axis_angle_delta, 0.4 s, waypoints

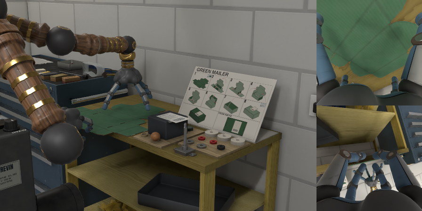R 486 -15 9, 70 43 -57, 17 67 72, 35, tips 0 -27 179, 27 0 179, 0 27 179, -27 0 179. L 806 98 46, 0 0 -100, -9 100 0, 195, tips 0 141 160, 140 0 160, 0 -133 166, -139 0 161. Base. Camera -286 -1484 573, 60 75 -27, 78 -63 0

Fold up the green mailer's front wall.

right position: 0.0 -0.1 0.0; rotation: -0.57 0.69 0.45 0.3; gripper: 3.5; thumb: 0.0 0.0 0.0; index: 0.0 0.0 0.0; middle: 0.0 0.0 0.0; ring: 0.1 0.0 0.0
left position: 0.3 0.0 0.8; rotation: 0.38 0.38 0.84 0.7; thumb: 0.0 0.0 0.0; index: 0.0 0.0 0.0; middle: 0.0 0.1 0.0; ring: -0.1 0.0 -0.1
base: 0.0 0.0 0.0
